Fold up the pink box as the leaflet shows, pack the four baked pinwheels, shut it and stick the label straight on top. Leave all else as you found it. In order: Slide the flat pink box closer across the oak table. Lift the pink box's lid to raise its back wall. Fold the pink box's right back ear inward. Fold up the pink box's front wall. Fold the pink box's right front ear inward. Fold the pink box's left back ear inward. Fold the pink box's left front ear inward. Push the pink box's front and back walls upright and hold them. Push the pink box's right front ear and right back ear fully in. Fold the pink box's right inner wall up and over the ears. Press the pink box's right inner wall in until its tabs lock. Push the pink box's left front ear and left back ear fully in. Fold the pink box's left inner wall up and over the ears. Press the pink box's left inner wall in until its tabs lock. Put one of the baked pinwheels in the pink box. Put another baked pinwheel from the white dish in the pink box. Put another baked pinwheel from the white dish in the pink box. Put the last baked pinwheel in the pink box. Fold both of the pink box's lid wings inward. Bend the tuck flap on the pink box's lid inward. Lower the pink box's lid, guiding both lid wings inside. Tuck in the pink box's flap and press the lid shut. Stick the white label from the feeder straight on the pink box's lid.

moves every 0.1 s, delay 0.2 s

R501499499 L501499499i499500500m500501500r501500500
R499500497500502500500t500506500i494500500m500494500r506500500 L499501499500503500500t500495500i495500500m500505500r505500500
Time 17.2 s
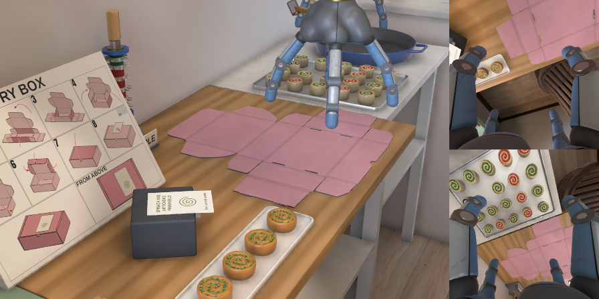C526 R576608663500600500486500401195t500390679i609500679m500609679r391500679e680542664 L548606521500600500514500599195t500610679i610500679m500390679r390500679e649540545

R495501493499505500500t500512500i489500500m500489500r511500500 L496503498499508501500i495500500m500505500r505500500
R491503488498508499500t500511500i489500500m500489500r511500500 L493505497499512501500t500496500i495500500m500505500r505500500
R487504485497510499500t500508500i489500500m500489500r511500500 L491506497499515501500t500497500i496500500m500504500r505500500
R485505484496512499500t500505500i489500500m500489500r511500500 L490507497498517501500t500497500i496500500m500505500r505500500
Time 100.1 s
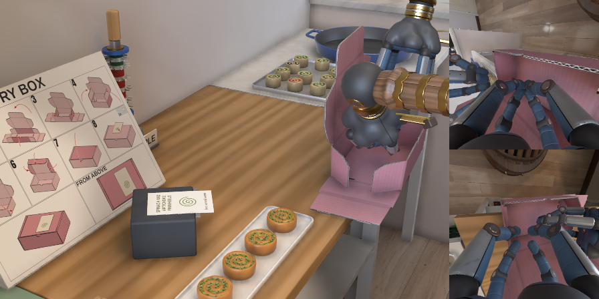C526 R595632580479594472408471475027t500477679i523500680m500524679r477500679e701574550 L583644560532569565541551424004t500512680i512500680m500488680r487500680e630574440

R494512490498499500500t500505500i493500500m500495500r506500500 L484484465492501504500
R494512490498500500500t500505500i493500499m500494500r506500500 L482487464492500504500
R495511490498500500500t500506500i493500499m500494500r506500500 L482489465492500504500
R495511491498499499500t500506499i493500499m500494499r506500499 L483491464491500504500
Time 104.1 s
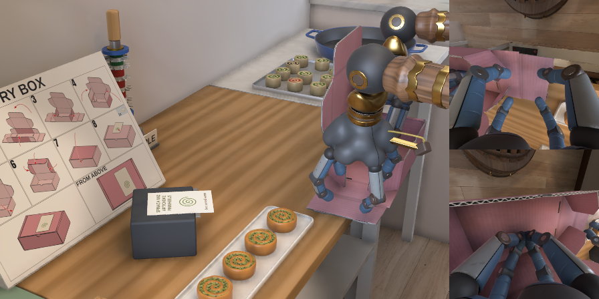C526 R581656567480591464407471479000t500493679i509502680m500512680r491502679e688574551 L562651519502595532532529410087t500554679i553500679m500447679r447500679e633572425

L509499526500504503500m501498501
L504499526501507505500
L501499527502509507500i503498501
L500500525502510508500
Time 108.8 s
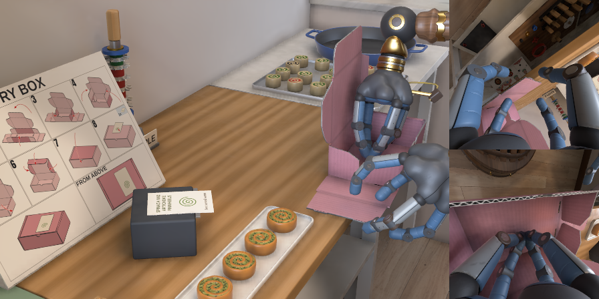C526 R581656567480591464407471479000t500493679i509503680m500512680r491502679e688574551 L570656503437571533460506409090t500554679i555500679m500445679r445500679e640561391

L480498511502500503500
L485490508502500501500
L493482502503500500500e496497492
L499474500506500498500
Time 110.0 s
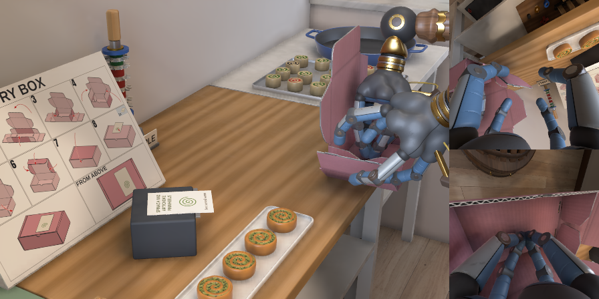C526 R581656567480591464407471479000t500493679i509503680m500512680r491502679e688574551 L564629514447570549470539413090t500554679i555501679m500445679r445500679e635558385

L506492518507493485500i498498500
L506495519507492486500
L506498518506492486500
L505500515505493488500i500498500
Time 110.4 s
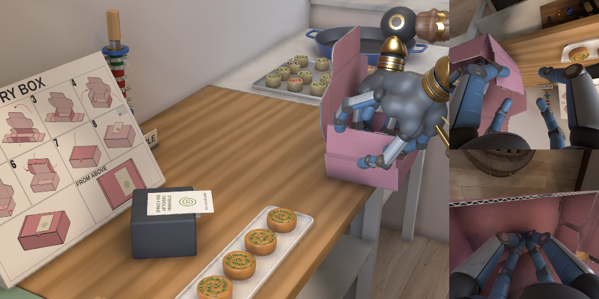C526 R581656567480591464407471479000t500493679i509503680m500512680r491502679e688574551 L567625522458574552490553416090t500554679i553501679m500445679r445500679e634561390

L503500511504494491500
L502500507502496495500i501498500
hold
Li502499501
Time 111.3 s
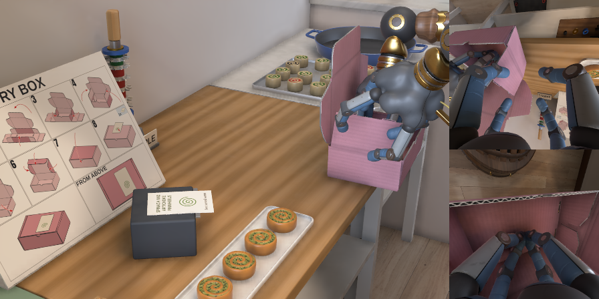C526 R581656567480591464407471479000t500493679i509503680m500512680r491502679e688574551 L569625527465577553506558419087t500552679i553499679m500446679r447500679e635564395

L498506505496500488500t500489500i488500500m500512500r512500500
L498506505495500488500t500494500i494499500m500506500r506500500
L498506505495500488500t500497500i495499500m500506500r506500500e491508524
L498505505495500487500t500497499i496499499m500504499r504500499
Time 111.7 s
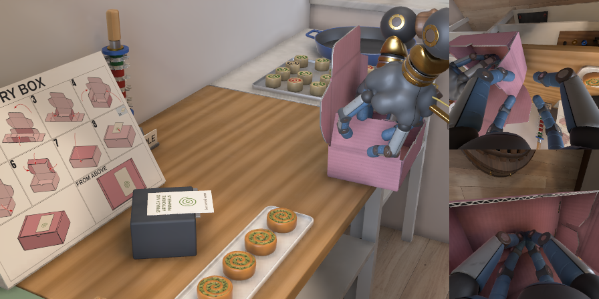C526 R581656567480591464407471479000t500493679i509503680m500512680r491502679e688574551 L568628528477584549514552416056t500537679i538501679m500461679r461500679e632567403

L498506505495499487500t500499500i499500500m500503500r502500500
L498506505495499488500r501500500
L498506505495500488500t500501500i501499500
L498506505495500488500
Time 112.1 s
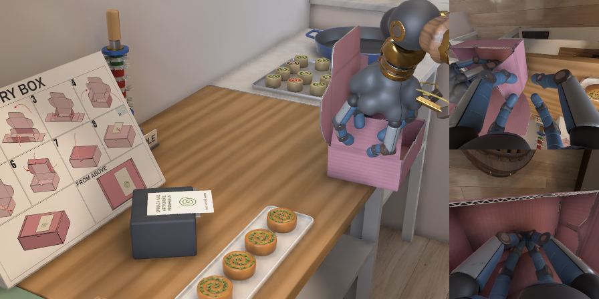C526 R581656567480591464407471479000t500493679i509503680m500512680r491502679e688574551 L568631530494590542524542413049t500534679i534501679m500465679r465500679e629570415

L498506505495499488500
L499506506496499489500
L501506507497500490500
L504507511498500494500i501499501
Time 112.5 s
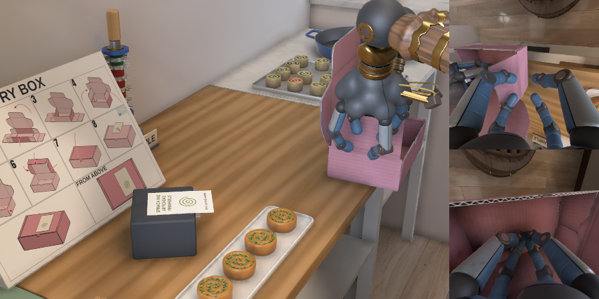C526 R581656567480591464407471479000t500493679i509503680m500512680r491502679e688574551 L568634532512593536531530410050t500535679i534500678m500465679r465500679e629573430

L507507516500500498500
L509508517501500499500m501499500
L509510516
L506514512501500500500m502497501
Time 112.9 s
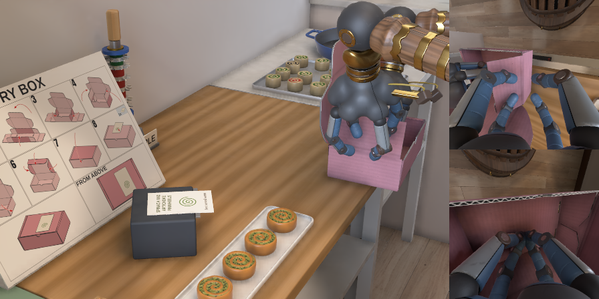C526 R581656567480591464407471479000t500493679i509503680m500512680r491502679e688574551 L570637537519592535533528410048t500535679i533501678m499468678r465500679e628574437

L503517507i504498501m502496501
L502519503
L501519501i503499501m501496501
L501517500i502500501
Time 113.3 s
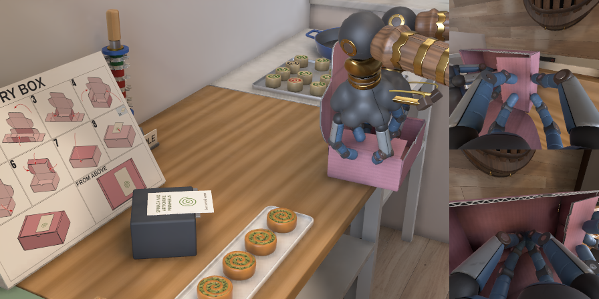C526 R581656567480591464407471479000t500493679i509503680m500512680r491502679e688574551 L572642541519591536533529410049t500535679i534499679m501466678r465500679e628574439

L501514500m499498501
L501509500m498500501
Li499502500
Lm497502500r501498500
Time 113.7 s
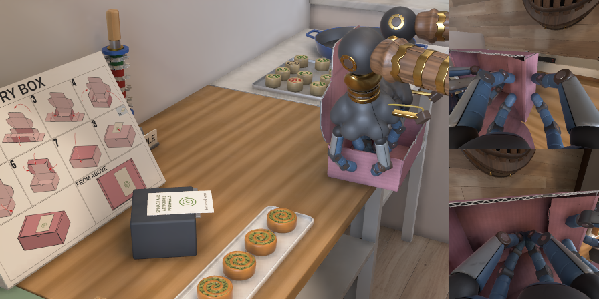C526 R581656567480591464407471479000t500493679i509503680m500512680r491503679e688574551 L572648541519591536533529410053t500535679i537498680m502462679r465501679e628574439

Li498503500
Lm497503499
Li497504499
Lm497504499r501497500
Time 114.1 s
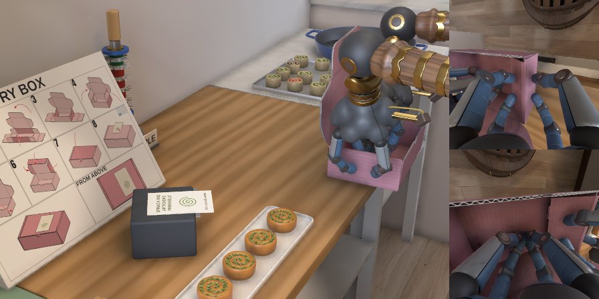C526 R581656567480591464407471479000t500493679i509503680m500512680r491503679e688574551 L572648541519591536533529410053t500535679i537498680m501463680r465501679e628574439

hold
Li497504499m497504499
Lm497504498r502497499
Lt500500501m497505498
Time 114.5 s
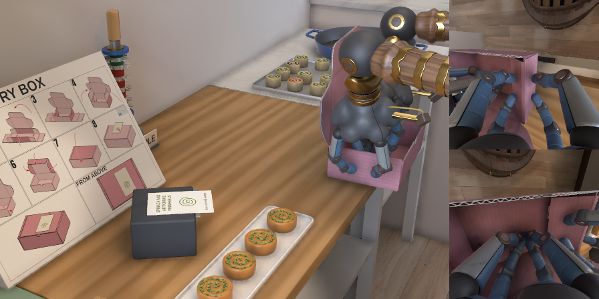C526 R581656567480591464407471479000t500493679i509503680m500512680r491503679e688574551 L572649541519591536533529410052t500535679i536499680m500463680r465501679e628574439

Li497503498r502496499
Li497503498
R501509500
R501506500 Li497502499
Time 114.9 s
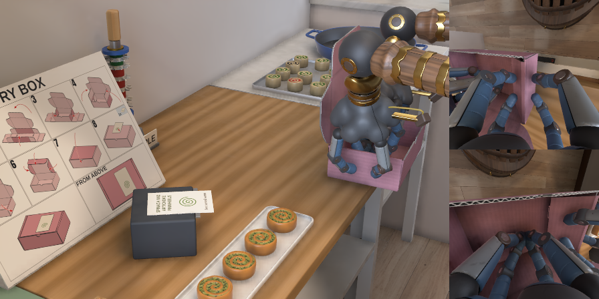C526 R581656567480591464407471479000t500493679i509503680m500512680r491502679e688574551 L572649541519591536533529410051t500535679i535501679m499465679r465501679e628574439

R501502499 Lm499504498r503496499
R501496499499500501500
R502493497496499502500 L501501500t500500499m499504498
R503494492491499505500
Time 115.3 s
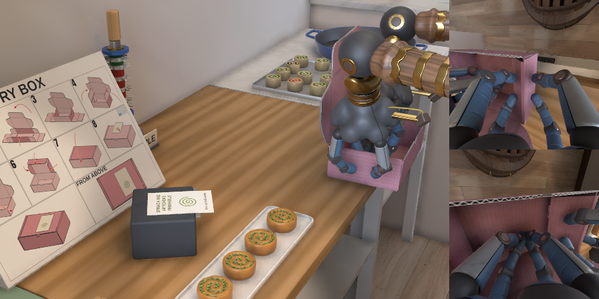C526 R581656567480591464407471479000t500492679i509502680m500512680r491502680e689574551 L572649541519591536533528410050t500535680i535501679m500465679r465501678e628574439

R504498489487498508500 Li497500499
R504501487485498509500 Lr502496500
R501502486484498509500 Li497500499
R497502485485499508500
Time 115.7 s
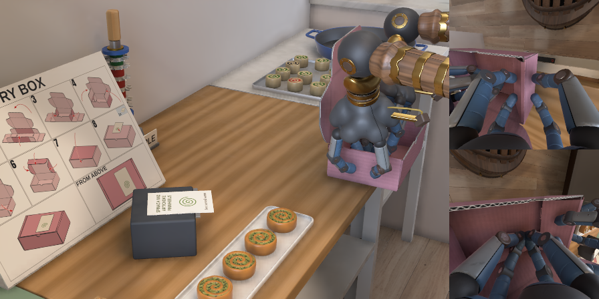C526 R581654562472581448411458483000t500492679i509502680m500512680r491502680e691574551 L572649541519591536533529410050t500535679i535501679m500465679r465500679e628574439

R494501484486499507500t500523484i465498474m500465475r534498475 L501500500
R493501483487500507500t500517489i474499482m499474482r525499483 L501499500501500500500i497500500
R493500484489500506500t500510493i483499489m499483489r516500490 L500496499504500498500
R495500488494500504500t500504497i492500496m499493496r507500496 L500488498510500495500i499499500r502498499
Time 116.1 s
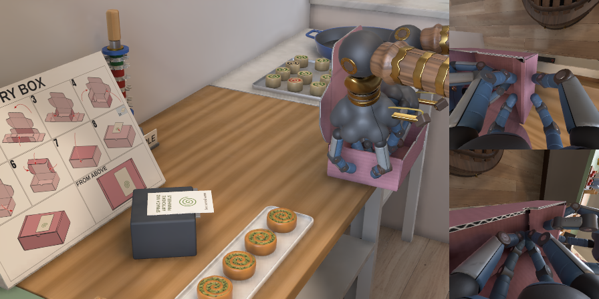C526 R579654555465564432416446492000t500492679i509502680m500512680r491502680e688574552 L572649541518591536533529410049t500535679i534501678m499466678r465499679e628574438

R497500491497500502500t500503497i494500496m500494496r506501496 L500482497514500493500i502499500m501499501
R498500492498500501500i494501496r506501496 L499483495516500492500m501497501
R497500492r506500496 L499487496515500493500m501497501r503499499
R496500490499500500500t500506497i490500495m501490495r509500495 L501494500509500496500
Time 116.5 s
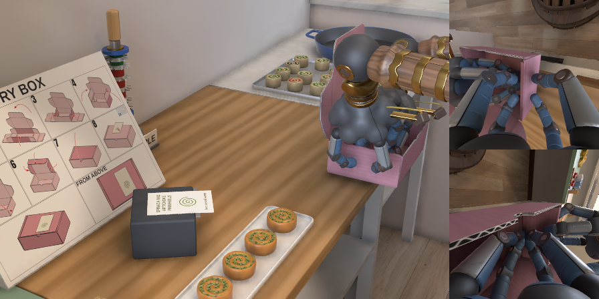C526 R577654551462558428419442496004t500490679i510502680m499513680r489501680e686573552 L572642540526581552537541417048t500535679i534500678m499467678r465499679e629573433

R495499488t500515491i478500486m501478486r522500486 L503499505504501498500t500499500r503499499
R494499486t500524485i467501476m501468477r534500476 L505502509
R493499484t500526483i465501474m501466475r536501474 L507503511t500498499
R493499484t500526483i466501475m501467476 L508504511t500495498i496500499m500504499r507497498
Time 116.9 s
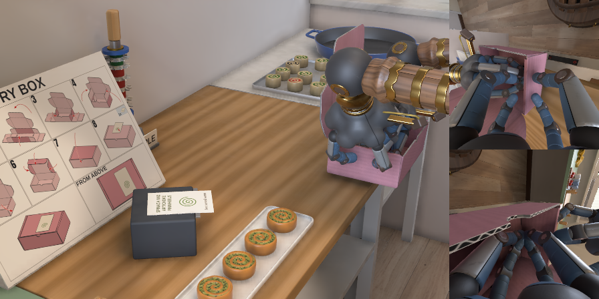C526 R575654548462557427418442497002t500489679i508500679m499510678r490500679e686573552 L571641540529576558538546420053t500538680i534500679m500466678r464502679e629573432

R495499488 L506504508t500493498i493500498m500507498r509498497
Rt500526483 Li494500498
Rt500527483i466500476m502467477r536501474
R496498491t500523486i472501481m503473482r530501479
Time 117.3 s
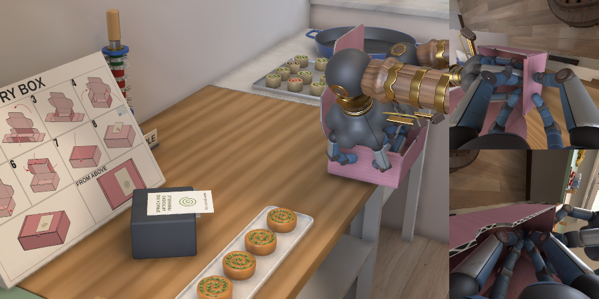C526 R574654545462558428418443497000t500489680i507500678m498509678r490499679e686573552 L571642541529577557538545419048t500538679i530500677m500470677r465502678e629573433

Rt500516491i481502488m503482489r521501487
R496500491t500510494i490503494m503491495r512501493 Lt500495498i501500500m500498500r506497498
R496503491t500506497i497503498m502498498r506500497 Li502500501m500497501r505497499
R496507491t500506496i497504498r506500496 Lt500495498i503500501
R496511491t500506496i497505498 Lt500493498i501500500m501500500r507496498
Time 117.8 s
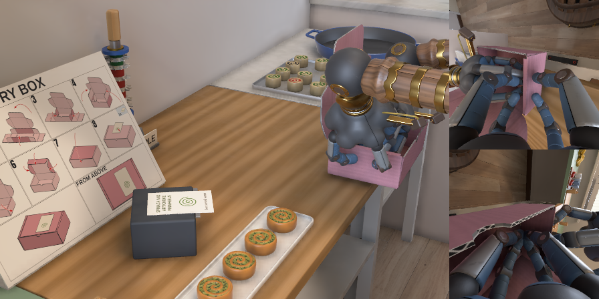C526 R574654545462558428418442497002t500487681i507499679m498509678r489498680e686573552 L571642541529577557538545419047t500538679i528500676m500472676r465503678e629573433

R497513493t500509495i493504496m502494497r510500494 L507498509t500492497i498500499m500502499r509495497
R499513496t500517490i480503488m502481489r522500486 L506497507502500499500
R500513498t500524485i469502478m501470479r532500477 L504495504501500499500e497500498
R501512501t500525484i466501475m501466476r534499475 L502494502499499499500
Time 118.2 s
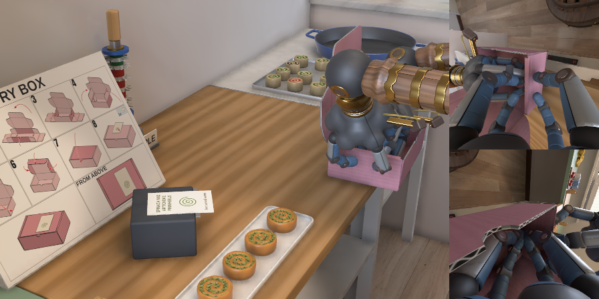C526 R574656545462556427419442497002t500490679i508501678m499511678r491500679e684573552 L572642540529577557537546419048t500539679i528500676m500471676r463505679e629573433

R502512502i466500475r534498475 L500494499496499501500
R502511502i466499475r534498475 L498493496491500504500
Rt500523485 L497493495487500506500
Ri465498475 L497495495485500508500t500503502i507500503m500493503r494499503
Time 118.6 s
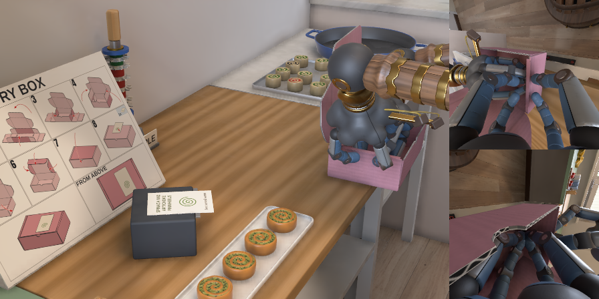C526 R574657546462556426419441497000t500492678i508503679m499512679r492502679e683573552 L572640539527580553537542417041t500532677i527500676m500472676r470502677e628573432

Rt500524484m501464475r534498474 L498496496485500508500r493500503
L498496497484500508500i506500502m500495502
Ri465497474 L498496497485500507500
L498496497487500506500
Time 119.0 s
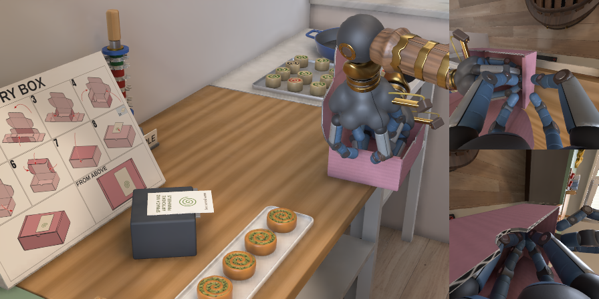C526 R574657546462556426419441497000t500493678i508503679m499513679r492503679e683573552 L570638536517592535533528410048t500534679i533500679m500466679r467500679e628574437

L498497498490499505500
hold
hold
hold
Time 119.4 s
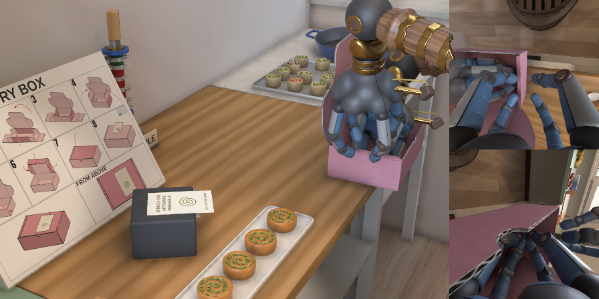C526 R574657546462556426419441497000t500493678i508503679m499513679r492503679e683573552 L569637535509598519532515406049t500535679i535500679m500466679r466500679e628574442

hold
L498503500500501500500
L496507501
L497509501
L499510500
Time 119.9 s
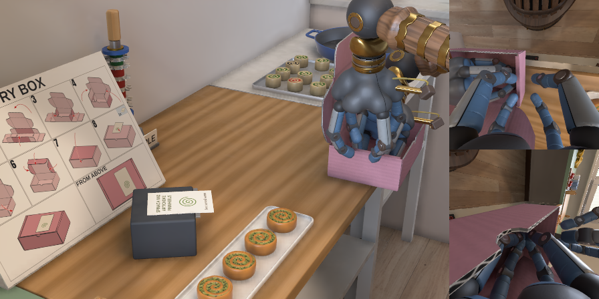C526 R574657546462556426419441497000t500493678i508503679m499513679r492503679e683573552 L568638535510598519531515406049t500535679i535500679m500466679r466500679e628574443

L500511499
L500515499
L499517499m501498501
L499519498i501498502
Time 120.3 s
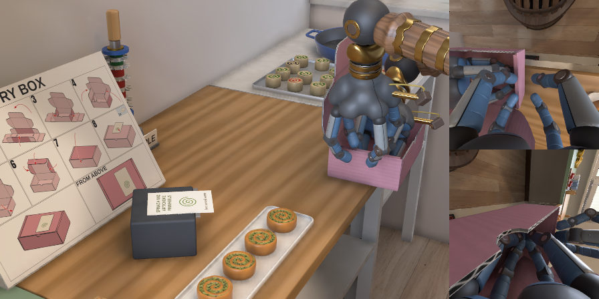C526 R575657546462556426419441497000t500493678i508503679m499513679r492503679e683573552 L568641536510597520531516406048t500535679i534501677m499467677r466500679e628573443

L499519497497500501500i501498503m502497503
Li501497504
Lm502496504
Li501497505m502496505
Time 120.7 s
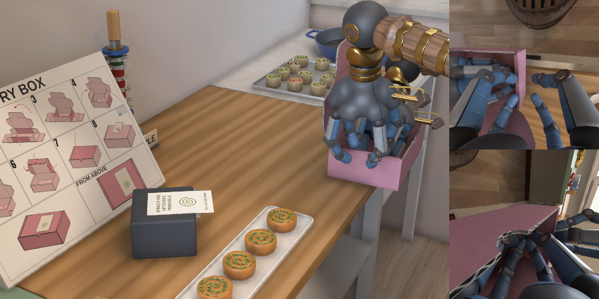C526 R575657546462556426419441497000t500493678i508503679m499513679r492503679e683573552 L568641536511597521530517406048t500535679i535501676m499467676r466500679e628574443

Li501497505
R501507501 L500516498497500501500m502495505
R501504501501500500500 L500513499i501496504
R501499500500500500500 L500509500498500502500i502497504m503495504
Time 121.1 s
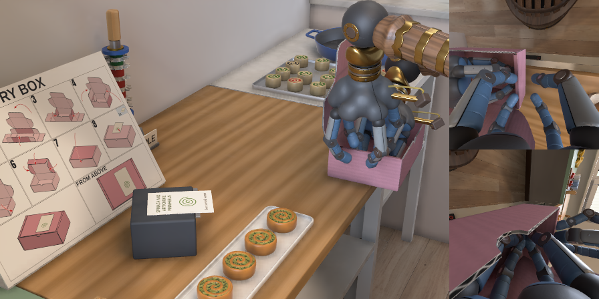C526 R575657546462556427419441497000t500493678i508503679m499513679r491503679e683573552 L568641536511597522530517406048t500535679i534501678m499467678r466500679e628574443

R501494501501501500500t500524484r535498474 L501505501499500502500
R503491506506505502500 L501498502i501496502m502494502
R504491512512508504500t500523485i468498477m501467478r533499477 L501492499m499498500
R506492514515509505500t500525483i465498474m501465475r536499474 L501494483499500504500i500499499m498502498
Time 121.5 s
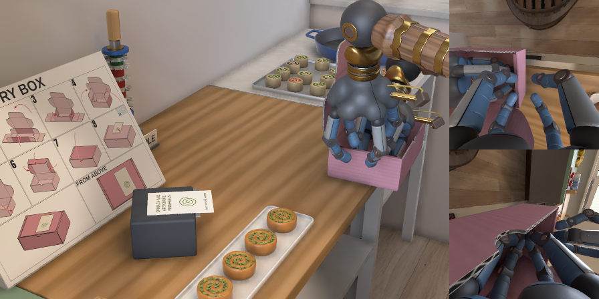C526 R574655547460557428420441497001t500491680i508502679m499512679r491501680e689574551 L568640536512597522530517406052t500535679i535501681m502463682r466500679e628574442

R504493509510507504500r536499473 L501498477i499502498m498503498
R502497502 Li499503498m499502498
hold
Li500501499
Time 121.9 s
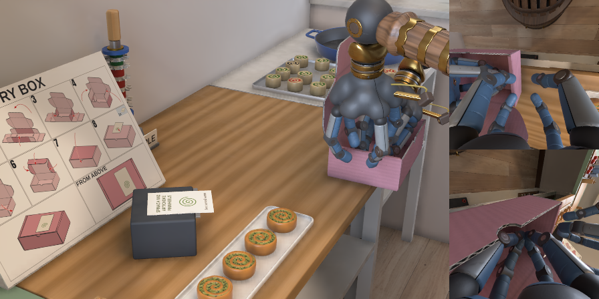C526 R576652552450565443422437496001t500491680i508502679m499511679r491501680e700574549 L568638530508597521530518406051t500535679i535499680m500464680r466500679e628574435

Rt500521487i472498480m501471481r529499480
Rt500514491i481499488m500481488r520500487
Rt500507495i490500494m500490494r510501493
R501499499t500504497i494500497m500494497r506501496 L501499498
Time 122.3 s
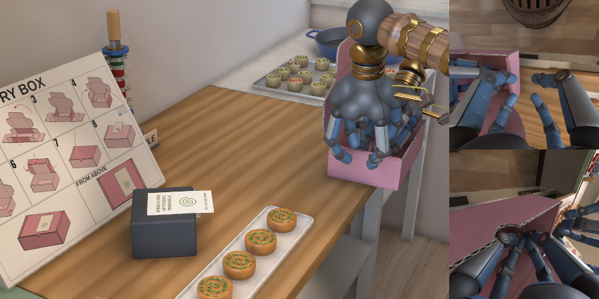C526 R575653552450565443422437496002t500490680i508501680m499512680r491500680e700574549 L567639530508597521530517406050t500535679i534500679m500465679r466500679e628573436

R501499501503502501500i494501497r506501496 L501500492500500501500
R502498504506504502500m500494496 L499502483500500502500
R503496508510506503500i494501496 L491504469500500504500
R503494512513508504500i494500496 L481505457499500506500
